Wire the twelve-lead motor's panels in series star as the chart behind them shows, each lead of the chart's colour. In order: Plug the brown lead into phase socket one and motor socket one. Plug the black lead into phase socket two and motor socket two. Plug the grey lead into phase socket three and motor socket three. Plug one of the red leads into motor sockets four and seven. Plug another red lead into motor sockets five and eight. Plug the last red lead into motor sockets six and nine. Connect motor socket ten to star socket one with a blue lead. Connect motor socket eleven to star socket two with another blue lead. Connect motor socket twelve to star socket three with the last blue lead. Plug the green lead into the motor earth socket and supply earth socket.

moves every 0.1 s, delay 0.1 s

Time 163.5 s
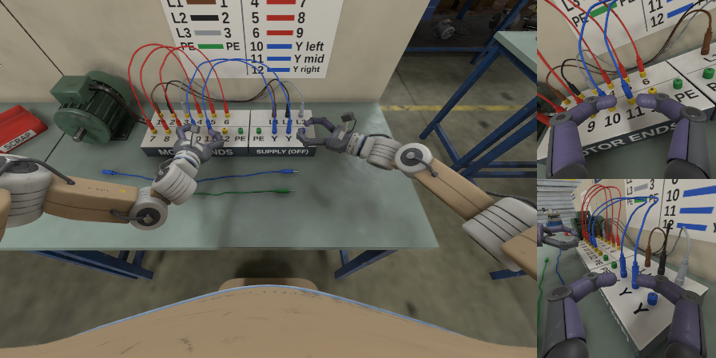C557 R526612366414512549551512585022t500480630i500519631e601582279 L455612365511530595592533479023t500520630i500480630e393565290 E500557

R507496483495480497500 L488495480483520515500i500501500
R506497480496479495500 L482498478482519514500
R506498477497478494500 L474500476482519515500e473459486
R506500475499478491500 L467503474481519515500
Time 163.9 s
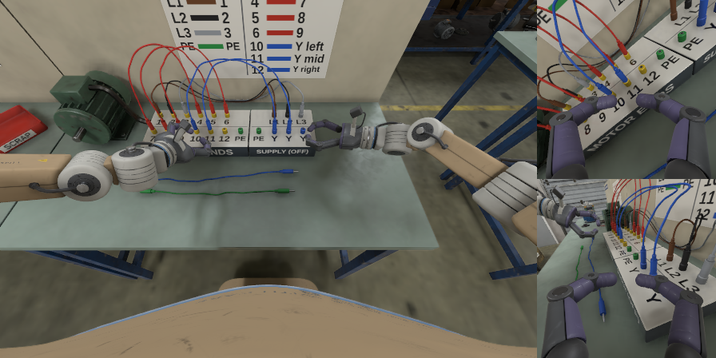C557 R529612358404519522525516595022t500480630i500519631e599569291 L450611357525554580574543448022t500520630i500481630e378549283 E500557

R506501472501477487500 L461505472480519514500
R505502469503479483500 L457507471480519513500
R505503468505481480500 L454508471481520513500
R504504469506485477500 L456508474482519512500
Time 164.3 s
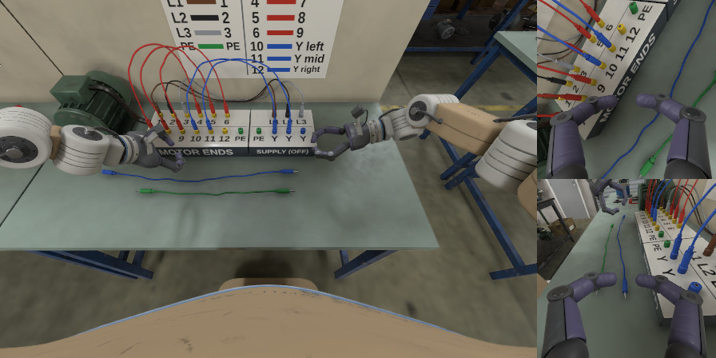C557 R532614346408538494499513599022t500480630i500519631e598557296 L434615345531577555546538420022t500520630i500481630e369538274 E500557

R503503472507488475500e517475500 L458508477483518511500
R503503474507492473500 L462508480484518510500
R503503478507496472500 L467508483485517509500
R502503481507499472500 L471509486486516508500e510491517
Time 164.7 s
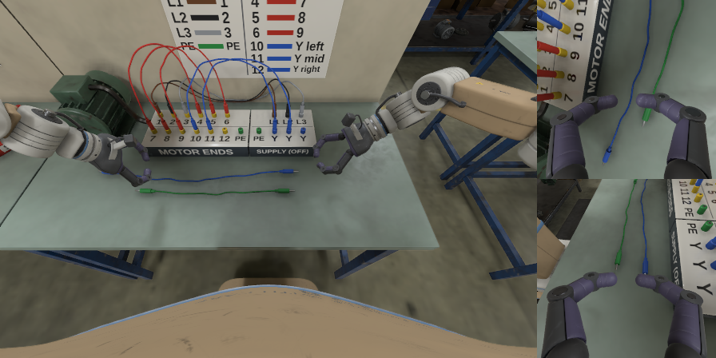C557 R534616336429569487488507599022t500480630i500519631e606548295 L418619336529591528518524405022t500520630i500481630e369535273 E500557

R501504484507502472500 L475511488487515507500
R501506487505504473500 L480512490489514506500
R501507490504505474500 L485513492491513505500
R501508493504505478500 L491513494492511504500
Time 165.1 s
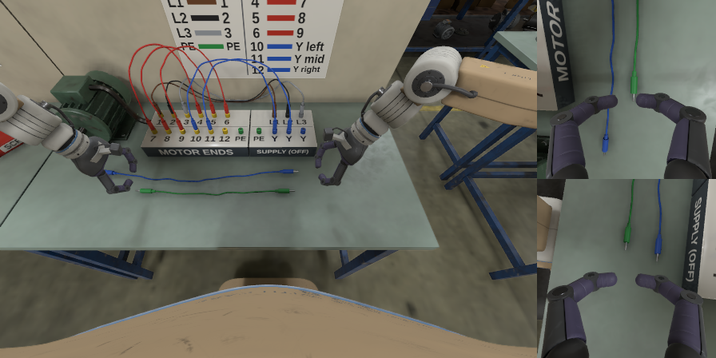C557 R535620330461592495494503600022t500480630i500519631e600542299 L407625331525597506495508400022t500520630i500481630e374533280 E500557

R501507496503505484500 L496512497494509503500
R501504498501503491500 L499507498
R501501498500501497500
L501498499500500501500
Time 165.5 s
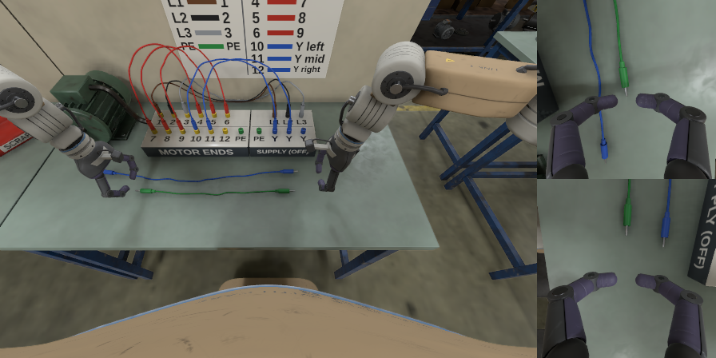C557 R536623329480598500500500600022t500480630i500519631e594541301 L405629329522598497485500401022t500520630i500481630e377535284 E500557

hold
hold
hold
hold
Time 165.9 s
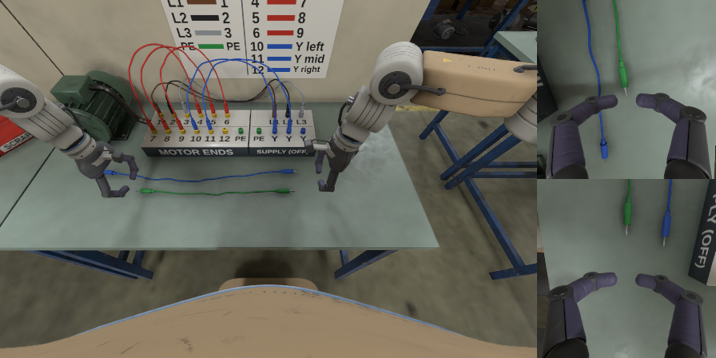C557 R536623329480598500500500600022t500480630i500519631e594541302 L405629330521598497485500401022t500520630i500481630e378534285 E500557

hold
R502499499 L502499499
hold
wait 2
B502503500
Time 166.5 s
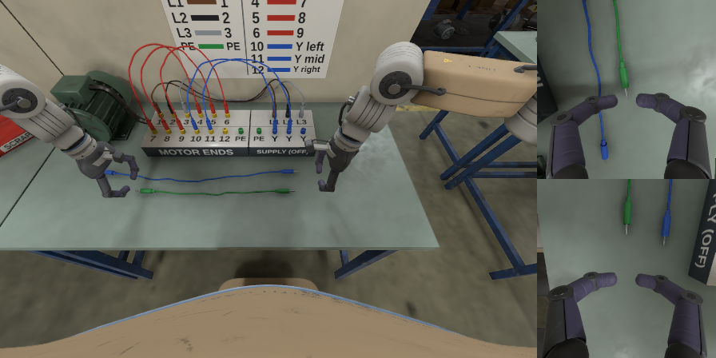C557 R536623329480598500500500600022t500480630i500519631e594541301 L406629330521598497485500401022t500520630i500481630e378535285 E500557

B509513500
B518527499
B525538499
B528543499
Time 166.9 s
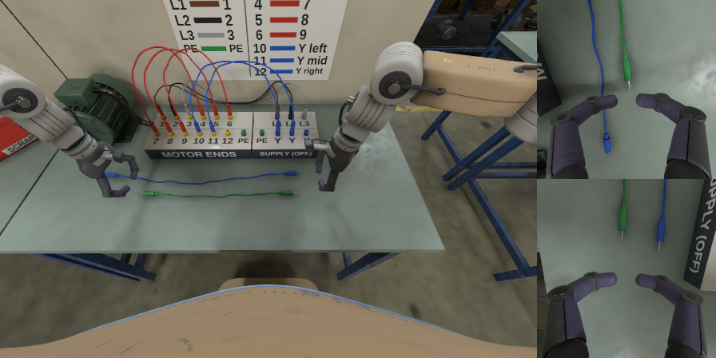C557 R535623330479598500500500600022t500480630i500519631e590541304 L405629330521598497485500401022t500520630i500481630e375535287 E500557

B528542499
B523535499
B515522499
hold
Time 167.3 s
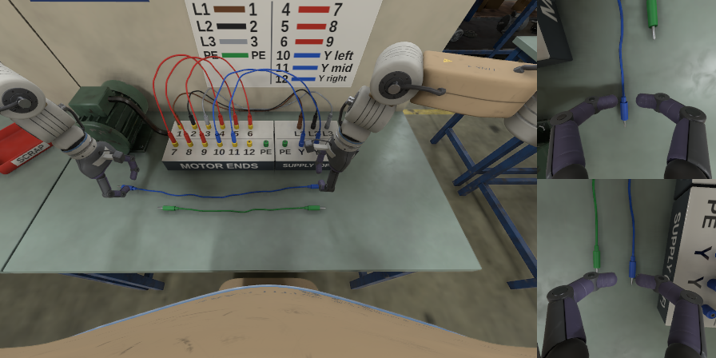C557 R537623329480598500500500600022t500480630i500519631e595541301 L406630329521598497485500401022t500520630i500481630e378534284 E500557

hold
hold
hold
hold
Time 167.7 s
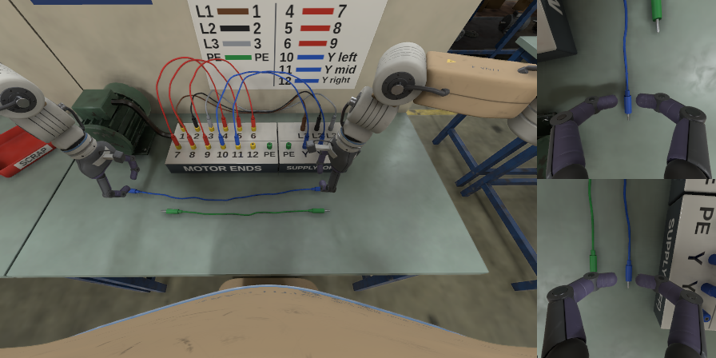C557 R536623329479598500500500600022t500480630i500519631e593541302 L406629330521598497485500401022t500520630i500481630e377535285 E500557

hold
hold
hold
R500510498500500495500 L501503498501500506500
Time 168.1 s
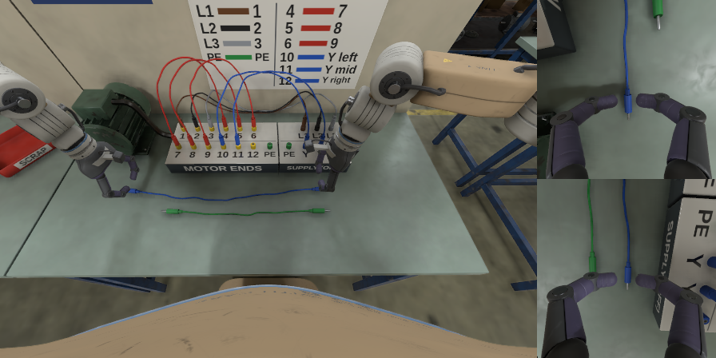C557 R536623329480598500500500600022t500480630i500519631e594541301 L406629330521598497485500401022t500520630i500481630e378535285 E500557

R499522498500499489500 L500508498502500511500
R499528498501499487500 L500513499502500513500
R499527499501499488500 L500515499502500512500
R500525498501499490500 L501516498501499510500
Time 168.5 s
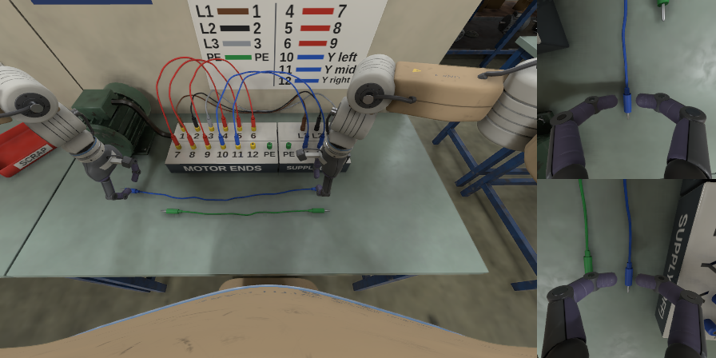C557 R536632329493600500499500600022t500480630i500519631e582545304 L405634330507600499485500401022t500520630i500481630e381536288 E500557

R500521498501500494500t500505500i500495500 L501515498501499507500t500495500i500505500
R501515498501500497500 L501512498
R501509499i500495500 L501508499i500505500
Rt500503500i500495500 L501503499t500497500i500505500
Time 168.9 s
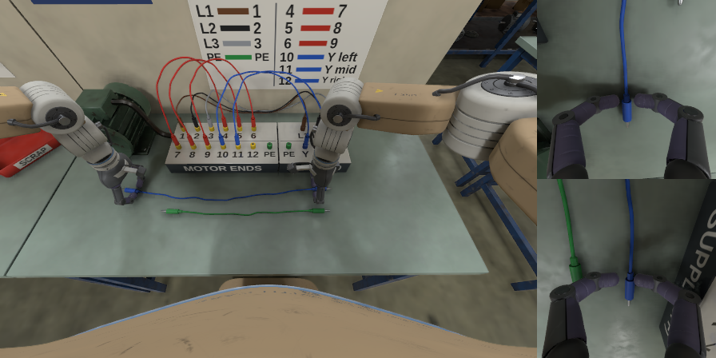C557 R536640329502600500498500600014t500484630i500515631e576549304 L405640329499600500485500401014t500516630i500485630e384539290 E500557

Rt500503500i500495500 L501500498500500501500t500497500i500505500
R501499499t500503500i500495500 Lt500497500i500505500
Rt500503500i500495500 L501498499t500497500i500505500
Rt500499500i500499500 Lt500501500i500501500
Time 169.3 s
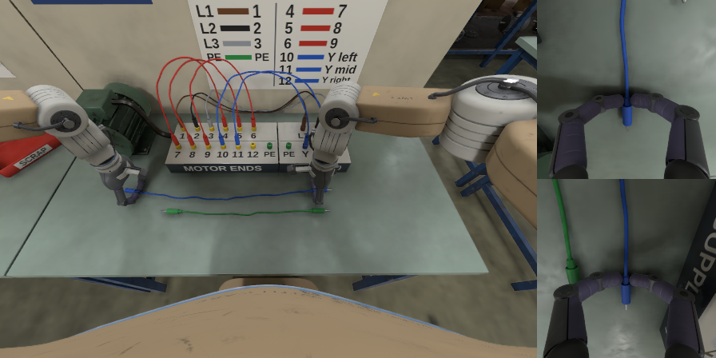C557 R536641329502600500498500600006t500487630i500510631e576549304 L405641329498600500485500401006t500513630i500490631e384540290 E500557

R501498498t500504497i500492495 L500497499t500496497i500508495
R501494498t500510493i500485489 L500493499500500499500t500490493i500515489
R501487499500500502500t500514491i500480485 L501486499500500498500t500486490i500520485
R501477499500500505500i500480486 L501477499500500495500t500486491i500520486
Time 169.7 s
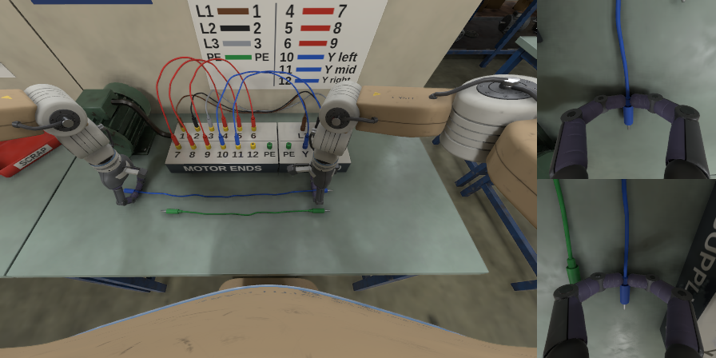C557 R536640329501600500498500600002t500489629i500508629e577548304 L405640329499600500485500401002t500511629i500493629e383538290 E500557

R502471499499500510500t500513492 L501471498499500491500t500487492i500519487
R502469498499500514500t500511493i500482489e535486496 L500468499498500486500
R502472499499500516500t500510494i500484491 L500471499497501484500
R502481499500500511500t500512493i500482489 L500481499498500489500t500487492i500520487
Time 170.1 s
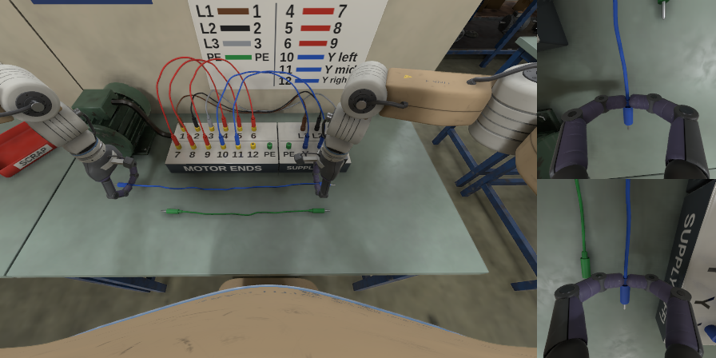C557 R535629329486599500498500600001t500489629i500507629e590543302 L405629329514599498485500401001t500511629i500493629e378534284 E500557

Rt500514491i500480486
Rt500512493i500481488
Rt500509495i500486492
Rt500506497i500490495
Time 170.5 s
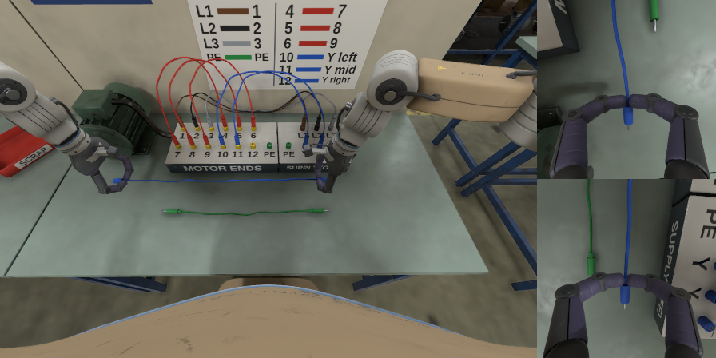C557 R535626329480598500498500600001t500489629i500507630e593543301 L405626329521598497485500401001t500511629i500493629e377533284 E500557

hold
hold
Rt500507496
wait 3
B497494500
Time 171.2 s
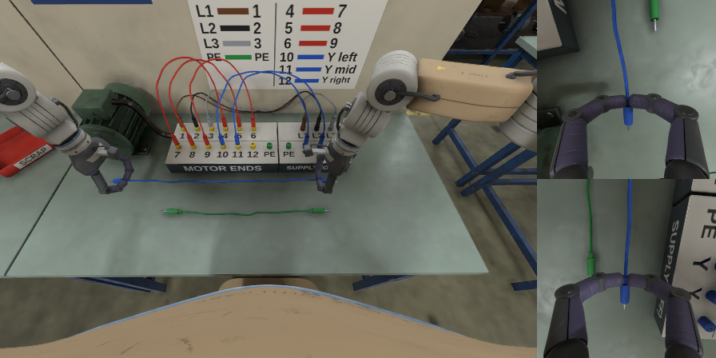C557 R536626329480598500498500600002t500489630i500508630e593543301 L405626329521598497485500401001t500511629i500493629e377533284 E500557

B492482500
B486468501
R505498497500500501500 B482457501
B478449501
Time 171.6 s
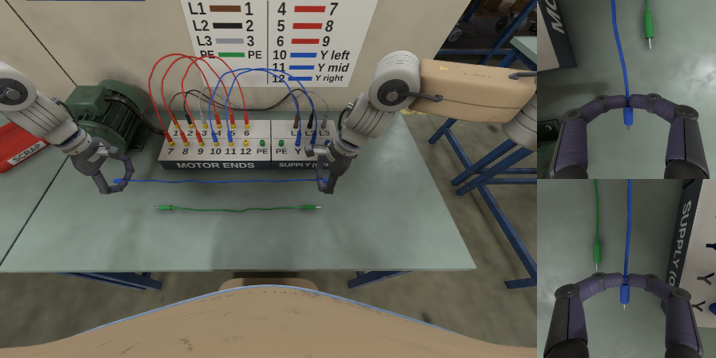C557 R537626328480598500498500600002t500489630i500508630e596543301 L406626329521598497485500401001t500511629i500493629e378533283 E500557

R501499499 B478448501
B478449501
B481456500
B485467500
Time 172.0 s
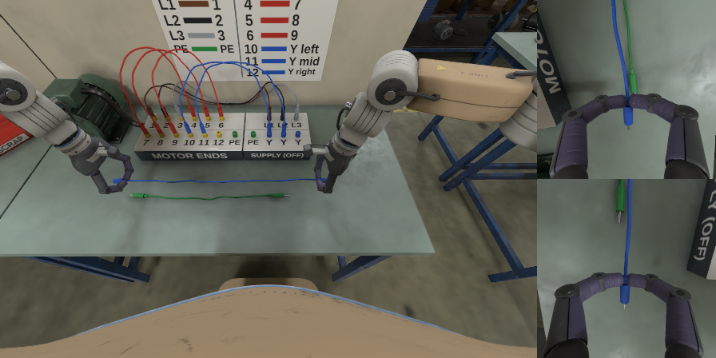C557 R535626329479598500498500600002t500489630i500508630e592543302 L404625330521598497485500401001t500511629i500493629e376533284 E500557

B491480500
hold
hold
hold
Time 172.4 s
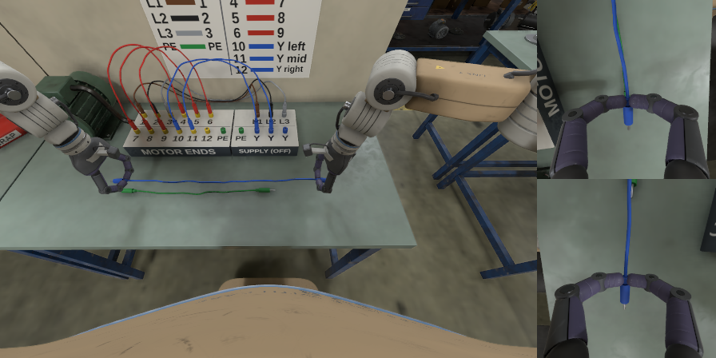C557 R535626329479598499498500600002t500489630i500508630e592543302 L405626330521598497485500401001t500511629i500493629e377534284 E500557

hold
hold
hold
hold
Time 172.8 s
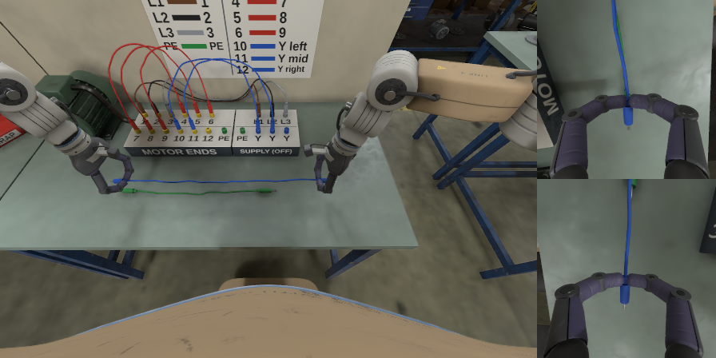C557 R535626329479598500498500600002t500489630i500508630e593543302 L405626329521598497485500401001t500511629i500493629e377533284 E500557

hold
hold
hold
R502493500 L502493497507499500500
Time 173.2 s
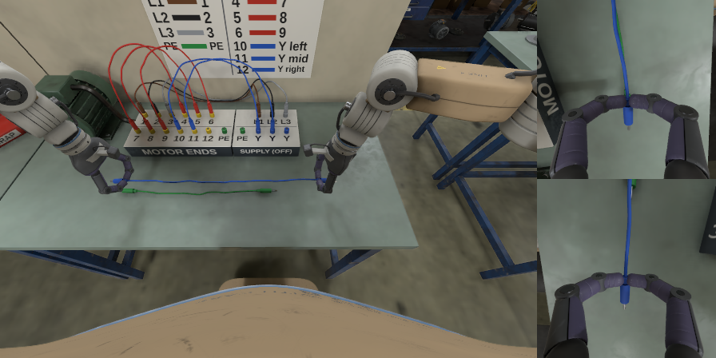C557 R535626329479598500498500600002t500489630i500508630e593543301 L405626329521598497485500401001t500511629i500493629e377533284 E500557

R503487501501500501500 L504486496515498499500
R505481502 L506479495521496498500
R506476505502500503500 L508474497525496497500
R509470508503500505500 L511468502527496495500
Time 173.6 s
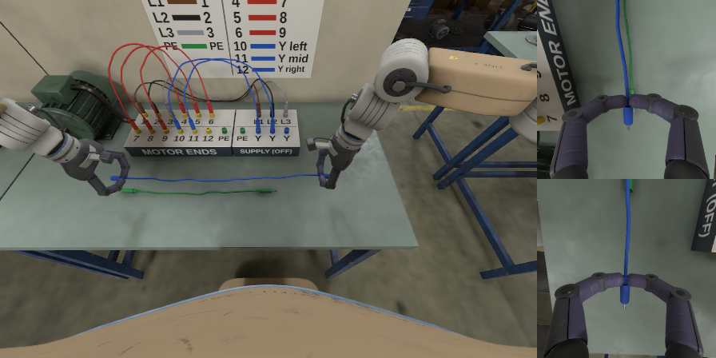C557 R537619330478597501498498600002t500489630i500508630e596539301 L407619329523594524490527404001t500511629i500493629e366534268 E500557

R512465511505500508500 L514462507527496494500
R515460514506500511500 L518457514525497494500
R517456517507500515500t500508495i500488493 L520454520522498494500
R518457519506501517500t500507496i500490494 L520456525516499494500
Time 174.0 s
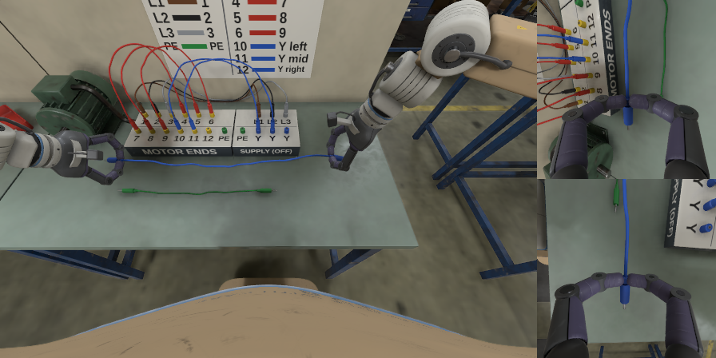C557 R542603337463593509499490599002t500489630i500508630e608535296 L414602336528578556498559419001t500511629i500493629e360535255 E500557

R518457521506502519500t500508495i500488493 L521456530513499494500
R518460522504504519500t500509495i500486492e524495482 L521459533509499495500
R518462523502505520500t500511493i500484490 L521461535506499495500
R518462526500507521500t500510494i500485491 L522461537504499495500e515482533
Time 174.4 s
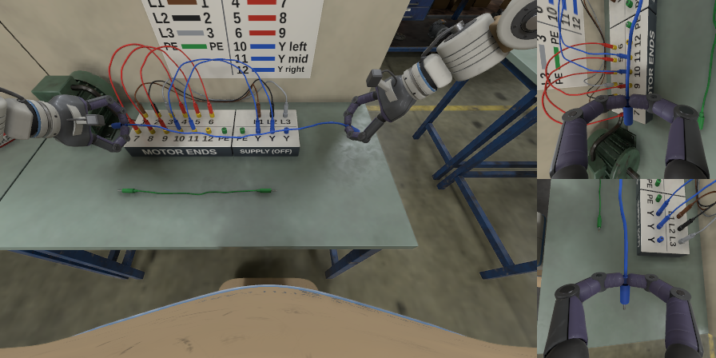C557 R549586346440578517508484598002t500489630i500507630e619533288 L422585350533567567504569428001t500511629i500493629e363532262 E500557

R518465527497509521500t500508495i500488493 L522463538502499496500e519480536
R517467530495512520500t500509495i500486492 L522466539501499496500
R516469535492514520500t500507496i500489494 L524468540501499495500
R513475538489516519500t500508495i500488493 L524474540502499494500
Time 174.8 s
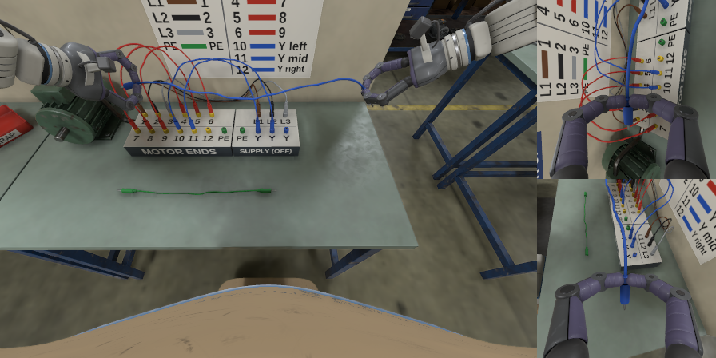C557 R555572360423559524527496596002t500489630i500507630e618533287 L432570367536564568510570429001t500511629i500493629e371524276 E500557

R508480541488517517500t500509494i500486491 L524480539505499492500
R501489542487518513500t500511493i500484489 L523490534510498488500
R494496539486518510500t500512492i500482488 L520498528515496484500
R487502532488516507500t500513491i500480486 L515505521518495481500
